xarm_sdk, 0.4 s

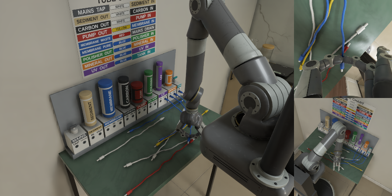R 377 -90 906, -4 -3 -100, -84 -55 5, 0, tips 0 -13 158, 30 107 171, 0 9 159, -30 99 175. Base. Camera -139 623 1715, 65 -53 -55, -63 -78 0
arm.set_servo_cartesian([377.1, -89.8, 906.1, 177.0, -0.2, -56.8])
arm.set_gripper_position(0)
arm.move_thumb(0.0, -12.6, 158.1)
arm.move_index(30.3, 107.3, 170.7)
arm.move_middle(0.0, 8.7, 158.6)
arm.move_ring(-30.3, 98.8, 174.7)
base.move(0.0, 0.0, 0.0)

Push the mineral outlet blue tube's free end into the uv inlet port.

arm.set_servo_cartesian([376.7, -89.0, 932.4, 176.9, 0.0, -56.7])
arm.move_thumb(0.0, 4.5, 147.2)
arm.move_index(30.3, 102.6, 172.5)
arm.move_middle(0.0, -15.4, 142.8)
arm.move_ring(-30.3, 94.7, 176.5)
base.move(-0.1, 0.0, 0.0)
